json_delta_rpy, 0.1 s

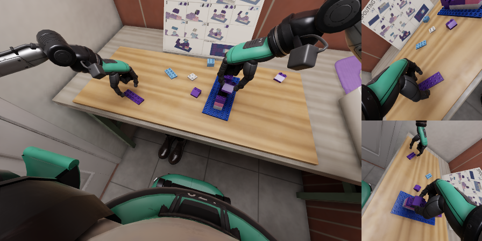R 444 -40 136, 1 0 -100, 30 95 1, 15, tips 17 26 125, 17 67 126, 6 45 63, -10 43 56, -22 42 51. L 418 314 62, -6 2 -100, -92 39 6, 32, tips 15 -14 124, 15 -79 125, 6 -44 74, -10 -40 66, -21 -39 59. Base. Camera 141 20 420, 46 16 -87, 25 -97 -4

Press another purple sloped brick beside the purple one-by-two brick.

{"right": {"position": {"x": -1.5, "y": 2.4, "z": -4.9}, "rotation": {"roll": 0.0, "pitch": -0.1, "yaw": 2.2}, "grip": 0.00}}
